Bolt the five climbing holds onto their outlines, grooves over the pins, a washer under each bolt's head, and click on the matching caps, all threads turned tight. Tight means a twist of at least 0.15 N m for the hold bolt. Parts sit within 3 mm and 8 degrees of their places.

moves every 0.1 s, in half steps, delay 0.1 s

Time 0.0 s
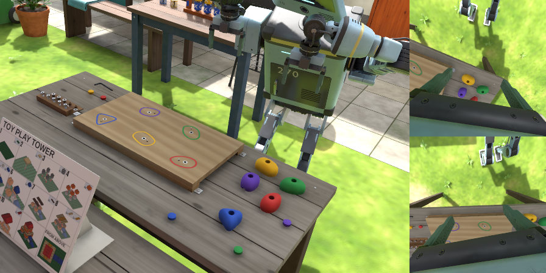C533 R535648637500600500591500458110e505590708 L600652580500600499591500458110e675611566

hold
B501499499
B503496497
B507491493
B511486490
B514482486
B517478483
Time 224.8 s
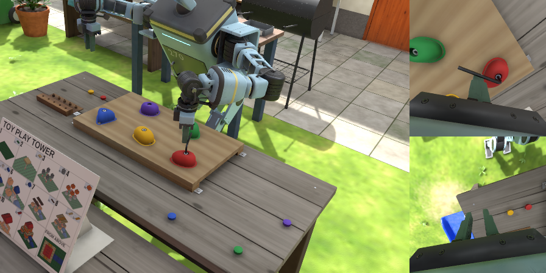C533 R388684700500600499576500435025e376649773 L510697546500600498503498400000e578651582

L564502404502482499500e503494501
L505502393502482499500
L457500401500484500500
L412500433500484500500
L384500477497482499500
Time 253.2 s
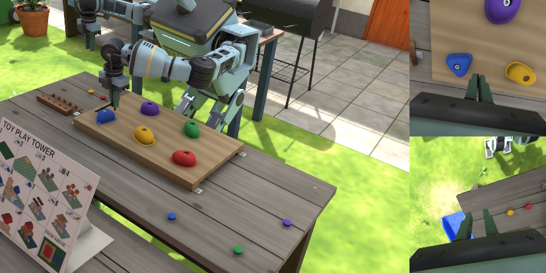C533 R388684700500600500576500435025e376649773 L431690590501600499580499440005e507648588

L452500532501498502500
L472500517
L488500507
hold
hold
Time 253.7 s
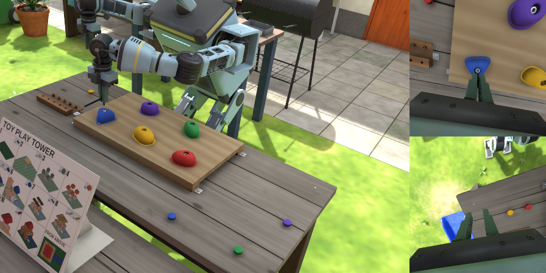C533 R388684700500600499576500435025e376649773 L424690594500600499581499441005e500648592

hold
L501518502
L501534502e501512497
L501536502e501512497
L500522500500506500500
L500512500500538500500
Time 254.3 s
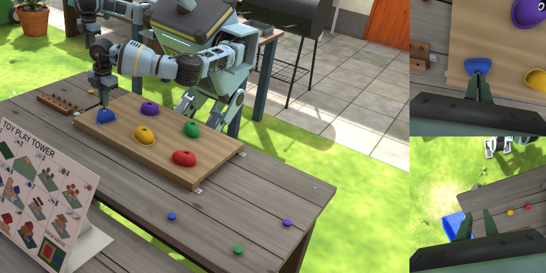C533 R388684700500600499576500435025e376649773 L424696595500600499580499440006e500650592

L500506500500572500500
L500506500500590500500
L500506500500596500500e504498499
L501506502500596500500
L503508501499590498500
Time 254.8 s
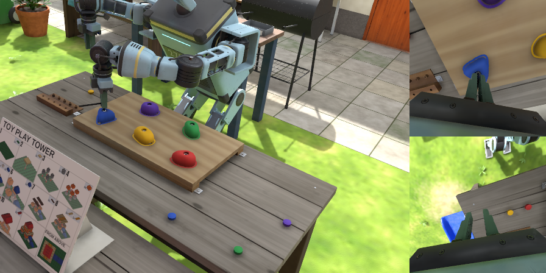C533 R388684700500600499576500435025e376649773 L424696595499600499523499403005e501650592

L503508501501558497500
hold
hold
hold
L503502501
L503498501
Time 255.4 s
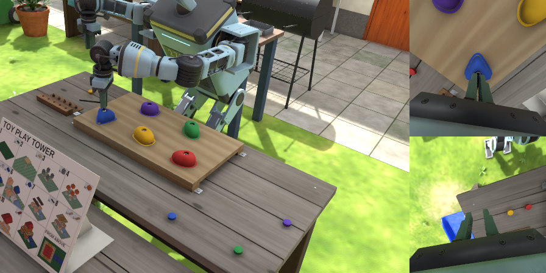C533 R388684700500600499576500435025e376649773 L424696595499600499490499401005e501650592

hold
L500498500500504500500
L500500500500524500500
L500502500500546500500
L500502500500560500500e502496499
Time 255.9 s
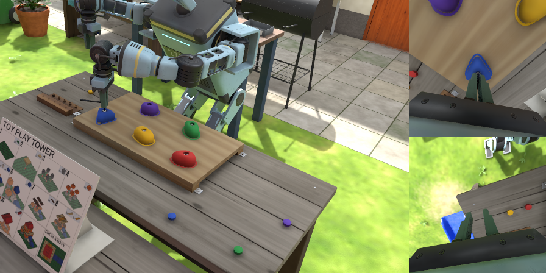C533 R388684700500600499576500435025e376649773 L424696595500600499478499402005e501651592

L500502500501556502500
L500502500500500500500
L500502500500438500500
L500502500500404500500e502498499
L500502500500412500500
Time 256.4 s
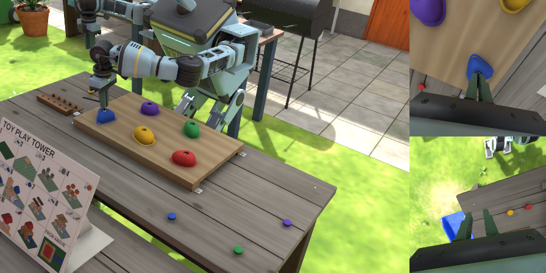C533 R388684700500600499576500435025e376649773 L424696595500600499471499404005e501650592

L499502498500482500500
L499502498500562500500
L499502498500602500500
L500502500500594500500e500496500
L500502500500522500500
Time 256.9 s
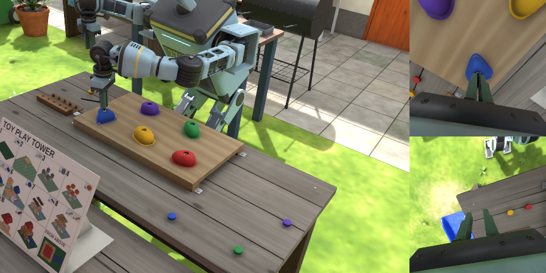C533 R388684700500600499576500435025e376649773 L424696595500600499466499406005e501651592

L500502500500444500500
L500504500500408500500
L500504500500414500500
L500504500500480500500e502498499
L500504500500542500500
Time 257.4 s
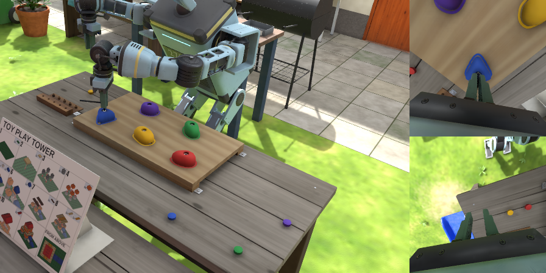C533 R388684700500600499576500435025e376649773 L424696595500600499501499400005e501650592

L500504500500532500500
L500506500500494500500
L500506500500496500500
L500506500500514500500
L500506500500516500500
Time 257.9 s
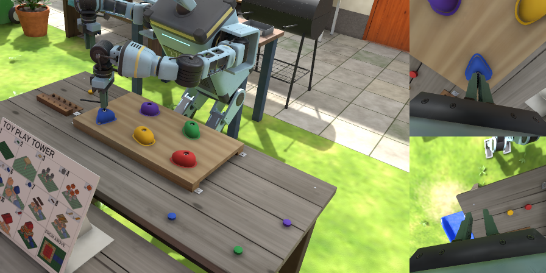C533 R388684700500600499576500435025e376649773 L424696595499600499482499402005e501650592

hold
hold
L500504500499534498500
L500502500499568498500
L500502500500584500500e502496499
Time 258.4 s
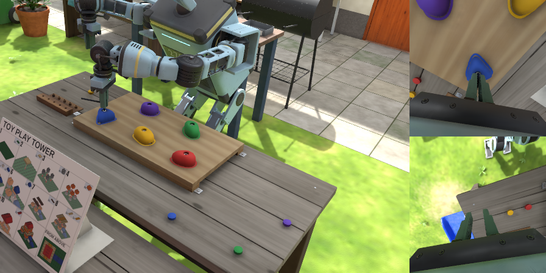C533 R388684700500600499576500435025e376649773 L424696595500600499461499408005e501650592

L502502499500572500500
L502502499500508500500
L500502500502438499500
L500502500502402499500e500500500
L498502501500394500500
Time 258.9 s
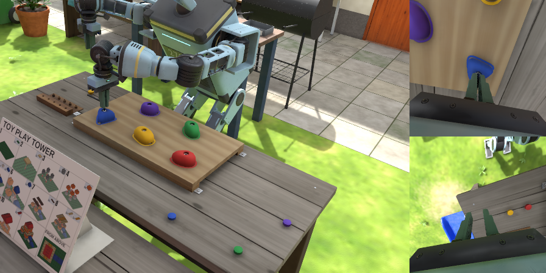C533 R388684700500600499576500435025e376649773 L424696595500600500455500411005e501650592

L498502501500400500500
L498502501500422500500
L500502500500490500500
L500502500500560500500e502494499
L500502500500596500500
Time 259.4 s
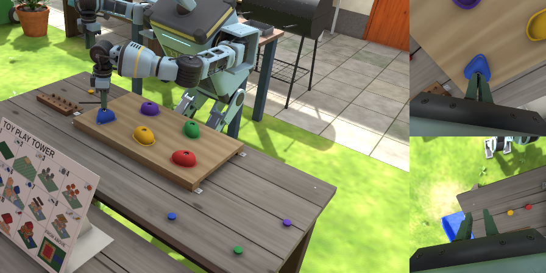C533 R388684700500600499576500435025e376649773 L424696595500600499508499400005e501651592

L500502500500602500500
L499504498500600500500
L499504498500586500500e500498500
L500504500500526500500
L500504500500470500500
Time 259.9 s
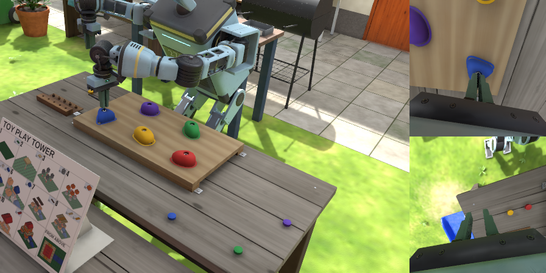C533 R388684700500600499576500435025e376649773 L424696595500600499427500431005e501650592

L500504500500476500500
L500506500500506500500
L500506500500504500500
L500506500500488500500
L500506500500486500500
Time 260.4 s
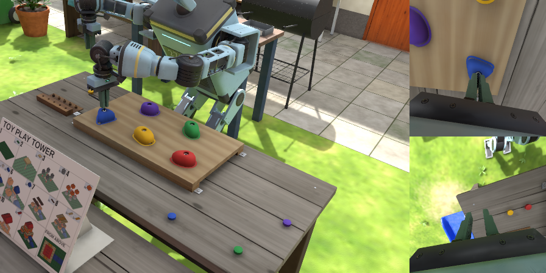C533 R388684700500600499576500435025e376649773 L424696595500600499435499424005e501650592

L500506500500492500500
hold
hold
L500476500
L500448500500494500500
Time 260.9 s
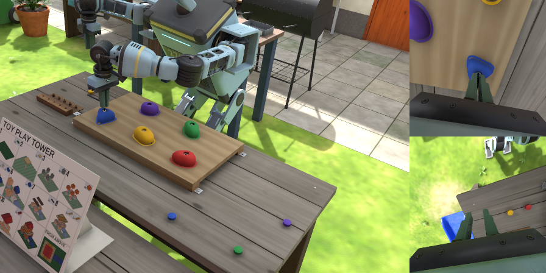C533 R388684700500600499576500435025e376649773 L424696595500600499439499420005e501650592

L497444499500470500500e494464507
L500464500500446500500
L500484500500438500500
L499496498500446500500
L497500499500462500500
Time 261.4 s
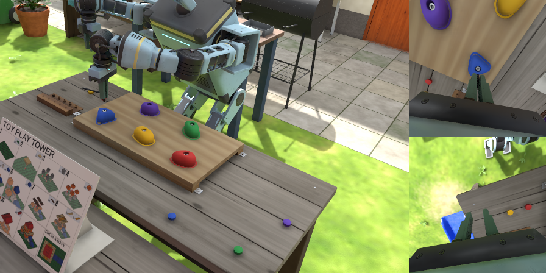C533 R388684700500600499576500435025e376649773 L424686595500600499473499404005e500645593

L500500500500476500500
hold
L500500500500496500500
hold
hold
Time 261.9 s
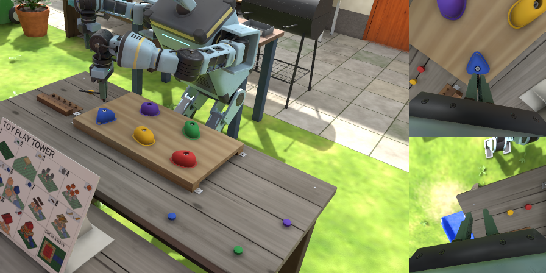C533 R388684700500600499576500435025e376649773 L424686595500600499488499401005e500645593

L500516500
L500534500
L500542500
L500538500
L500530500
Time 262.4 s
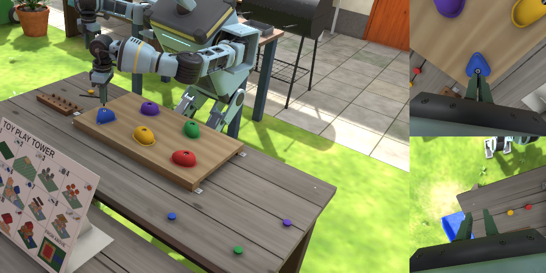C533 R388684700500600499576500435025e376649773 L424692595500600499488499401005e500648592

L500520500500506500500
L500510500500538500500e504498499
L502504499500574500500e506496498
L502506499500592500500
L500506500500596500500
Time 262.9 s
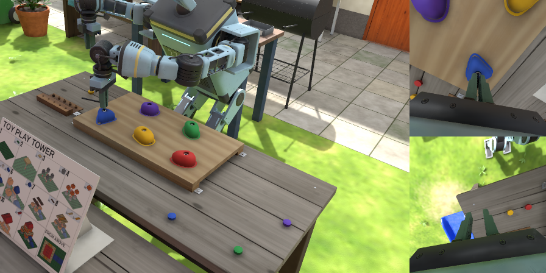C533 R388684700500600499576500435025e376649773 L424696595500600499454499411005e501650592

L502506499500596500500
L503506501499590498500e502498499
L502506499499556498500
L502506499501522497500
hold
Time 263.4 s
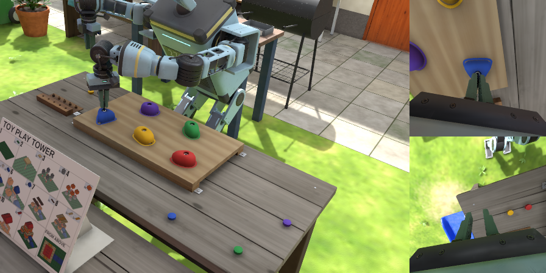C533 R388684700500600499576500435025e376649773 L424696595499600499409499459005e501650592

hold
L502502499
L502498499
hold
L502498499500504500500
L500500500498524501500
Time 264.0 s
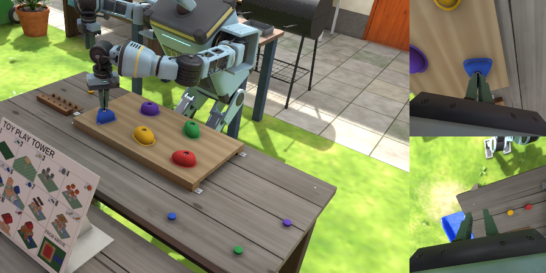C533 R388684700500600499576500435025e376649773 L424696595500600500408500461005e501650592

L500502500500546500500
L500502500500560500500
L500502500500554500500
L500500500500500500500e500496500
L500500500500438500500e500494500
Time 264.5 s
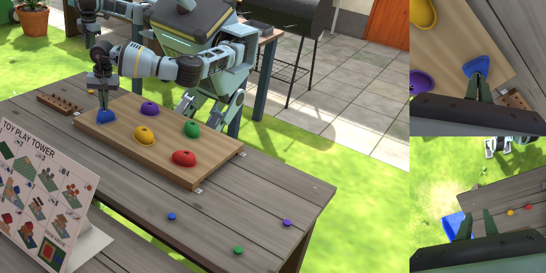C533 R388684700500600499576500435025e376649773 L424696594500600499400500494005e501650592

L500500500500404500500
L500502500500412500500
L501502502500484500500
L500502500500562500500e502498499
L500502500502602499500
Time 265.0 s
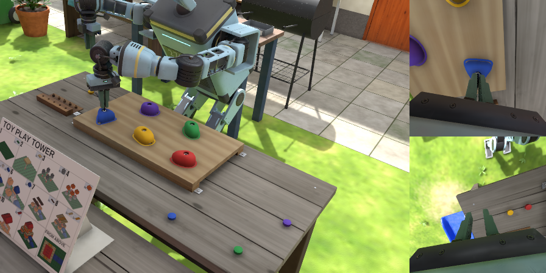C533 R388684700500600499576500435025e376649773 L424696594500600499407499465005e501650592

L500502500502594499500
L501502502500522500500
L501500502500444500500e502496499
L500500500500408500500
L501500502500416500500
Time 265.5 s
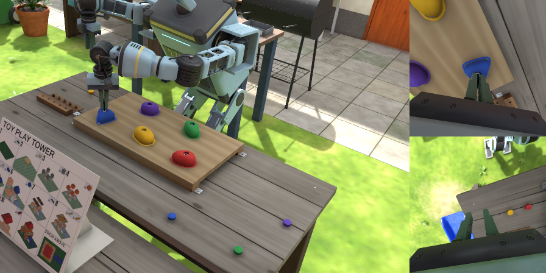C533 R388684700500600499576500435025e376649773 L424696594500600499404500474005e501650592

L500502500500482500500
L500502500502544499500
L500500500502534499500
L500500500500496500500
L500502500498496501500e504494499
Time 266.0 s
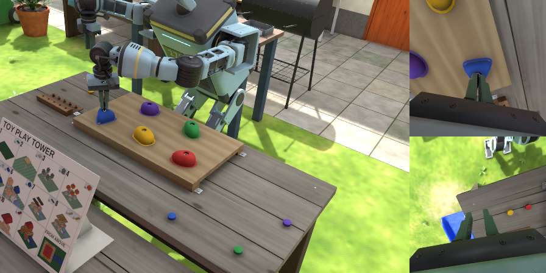C533 R388684700500600499576500435025e376649773 L424696595500600500406500465005e501651592

L500502500500514500500
L500500500500516500500
hold
hold
L500502500
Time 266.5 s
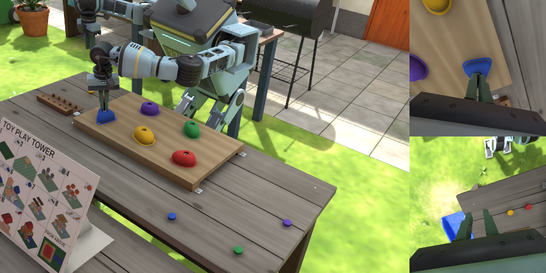C533 R388684700500600499576500435025e376649773 L424697595500600499404500472005e501650592

L500504500
hold
L500502500500500500510
hold
hold
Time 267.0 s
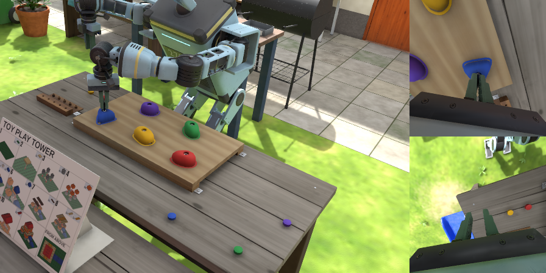C533 R388684700500600499576500435025e376649773 L424697595500600499404500472015e501650592

hold
L502500493
L511496461
L512492433
L480496450
L438502485
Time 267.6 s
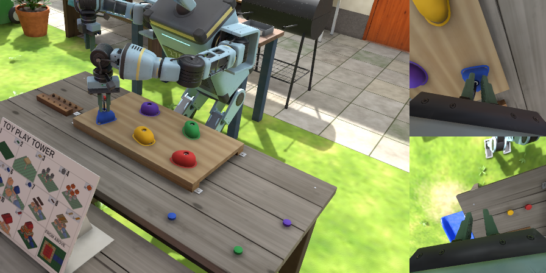C533 R388684700500600499576500435025e376649773 L426697587500600499404500472015e502650591

L419504519500502500485
L435502564
L465500602e475496525
L509498600
L543498578
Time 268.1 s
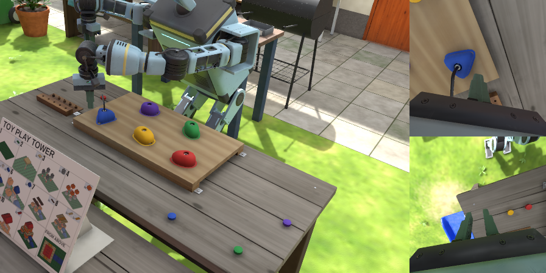C533 R388684700500600499576500435025e376649773 L411697600500600499404500473000e489649601

L578500545500502500500
L605500517502506499500
L608500473502510499500e597504434
L588500429502512499500e589498448
L542500400502512499500e554498473
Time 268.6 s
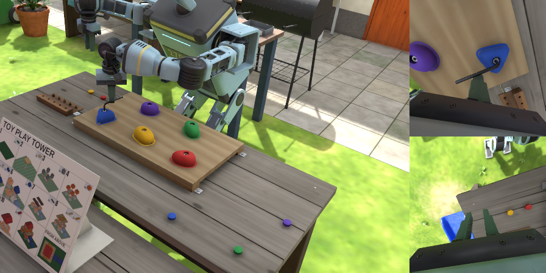C533 R388684700500600500576500435025e376650773 L434697603499600499402499478000e511651586

L495500388500512500500e507498497
L454502410499510498500e461496522
L432504447499508498500e427494539
L419500474498508501500
L410500507498510501500
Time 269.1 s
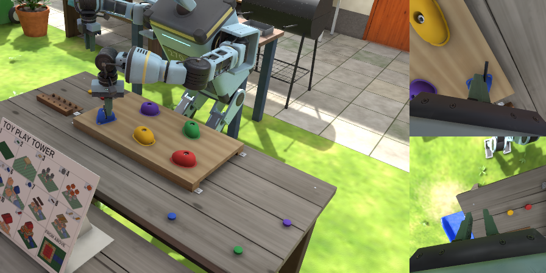C533 R388684700500600500576500435025e376649773 L427697582500600500401500487000e501650592

L407500547498510501500
L431500587498510501500
L470500610498512501500
L517500599500510500500e529502476
L554500573501508502500e549502451
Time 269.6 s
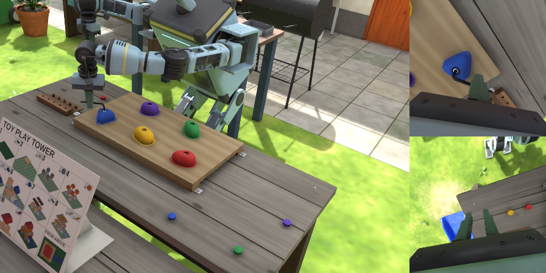C533 R388684700500600499576500435025e376649773 L411697600500600499400500498000e490650601

L577500549500508500500e570504443
L596500516502510499500e581508438
L604500475502510499500e594506438
L586504428502510499500e584506450
L547500400502512499500
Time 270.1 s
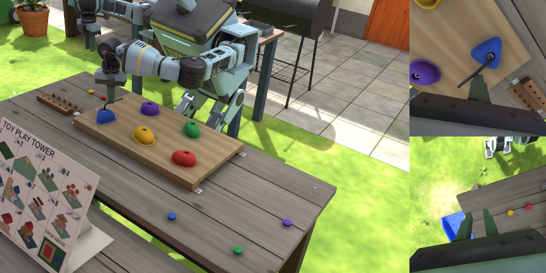C533 R388684700500600499576500435025e376649773 L434697603499600499400499506000e511651586

L494502391502512499500
L450502404499510498500
L426500443497510499500
L418500478498508501500
L418500504498508501500
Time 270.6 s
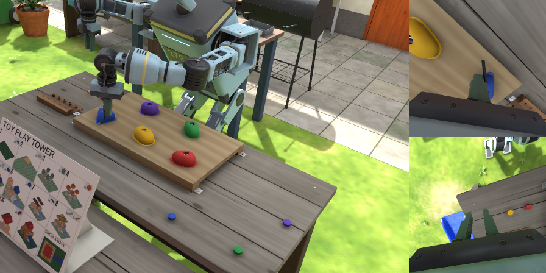C533 R388684700500600500576500435025e376649773 L428698582500600500401500515000e505651589

L418500543498510501500
L428500580498510501500e434490562
L466500599498510501500
L506498598498510501500
L546500579500508500500
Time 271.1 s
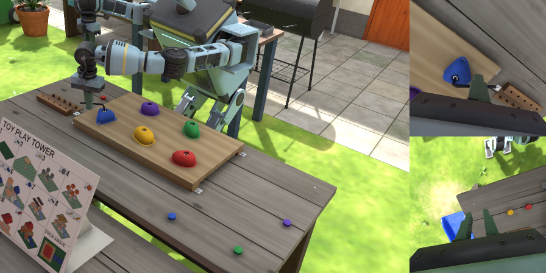C533 R388684700500600499576500435025e376649773 L411698598500600499403500525000e489650602

L572500553502508499500
L588500528502508499500e577504440
L597500490502510499500e590502439
L594500450502510499500e594502444
L564502411502510499500
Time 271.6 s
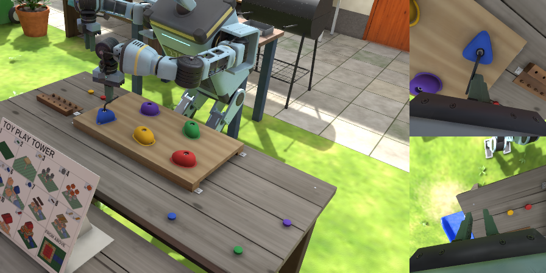C533 R388684700500600499576500435025e376649773 L431698605500600499406500533000e509651587

L520500391500512500500
L470500402500512500500
L438500423499510498500
L421500458499508498500
L416500494498508501500
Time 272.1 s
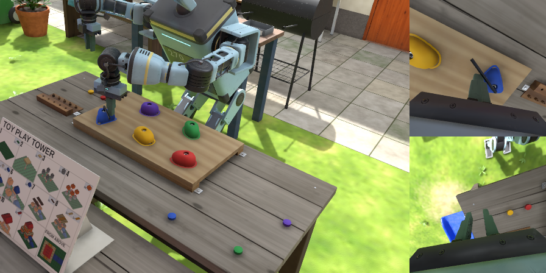C533 R388684700500600500576500435025e376649773 L430698583500600500409500541000e507651588

L414502521498508501500
L426500557498510501500
L443500591498510501500e457494545
L482500597498510501500e493496505
L521500586500508500500
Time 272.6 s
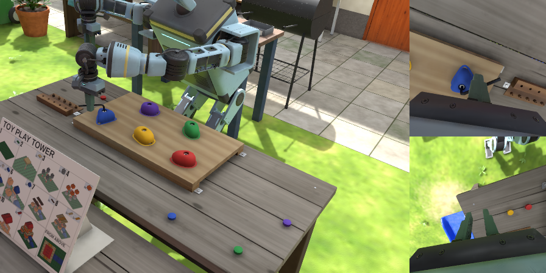C533 R388684700500600500576500435025e376649773 L411698595500600500413501550000e488650603

L550500568500508500500
L576498547501508502500
L599500522502510499500
L602500475502510499500e592504438
L588500434502510499500e592500449
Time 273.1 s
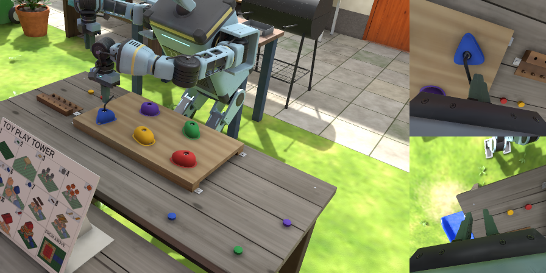C533 R388684700500600499576500435025e376649773 L428698607500600499418500557000e506652588

L547500400502510499500e559498470
L502502390500512500500
L461504410499510498500
L433500443499508498500
L417498470500508500500
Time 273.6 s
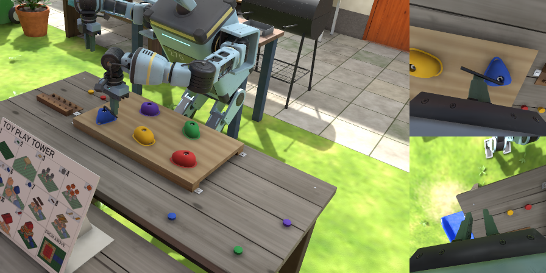C533 R388684700500600500576500435025e376649773 L431698584500600500423500564000e506651589

L407498504498510501500
L405500541498510501500
L429500583498512501500
L467500607498512501500e479498519
L512500596498510501500e522500479
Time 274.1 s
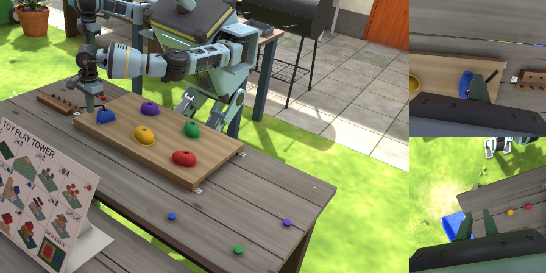C533 R388684700500600500576500435025e376649773 L411698593501600500430501571000e487650603

L546500574501508502500e545504455
L567500556501508502500
L581500531502508499500
L582498507502508499500
L565500490
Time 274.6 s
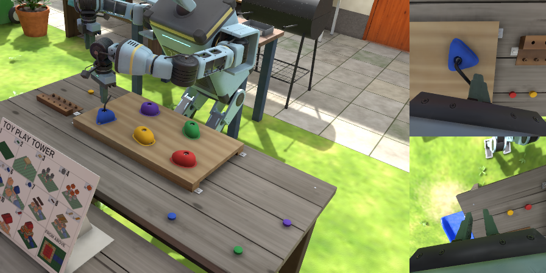C533 R388684700500600499576500435025e376649773 L426698608500600499436500577000e503652590

L542500486
L518500491
hold
hold
hold
